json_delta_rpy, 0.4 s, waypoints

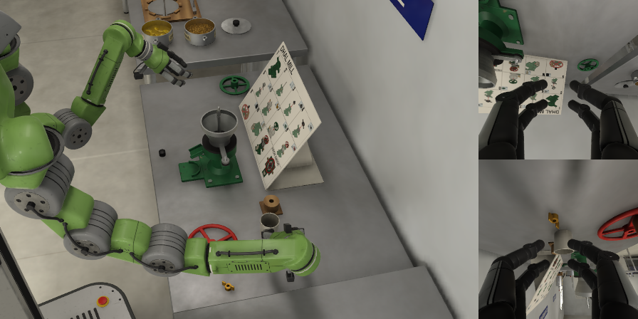R 613 -312 87, 25 67 -70, -93 36 1, 35, tips 19 -28 147, 18 23 146, -18 23 146, -18 -23 146. L 595 287 249, 70 -6 -71, 8 100 1, 34, tips 18 25 146, 18 -25 146, -18 -25 147, -18 25 147. Base. Camera 86 -1045 1290, 33 62 -71, 89 -47 1

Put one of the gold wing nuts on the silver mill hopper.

{"right": {"position": {"x": 1.5, "y": -16.5, "z": -7.8}, "rotation": {"roll": -0.5, "pitch": -0.1, "yaw": -0.4}, "grip": 0.27, "thumb": {"thumb_x": 0.0, "thumb_y": 3.8, "thumb_z": 0.3}, "index": {"index_x": 0.0, "index_y": 2.6, "index_z": 0.7}, "middle": {"middle_x": 0.0, "middle_y": 2.5, "middle_z": 0.8}, "ring": {"ring_x": 0.0, "ring_y": -2.2, "ring_z": 0.8}}, "left": {"position": {"x": -0.2, "y": 0.2, "z": 0.0}, "thumb": {"thumb_x": 0.0, "thumb_y": 0.7, "thumb_z": 0.7}, "index": {"index_x": 0.0, "index_y": -0.3, "index_z": 0.1}, "middle": {"middle_x": 0.0, "middle_y": -0.3, "middle_z": 0.1}, "ring": {"ring_x": 0.0, "ring_y": 0.4, "ring_z": 0.0}}, "base": {"forward": 0.0, "left": -0.1, "turn_left": 0.0}}
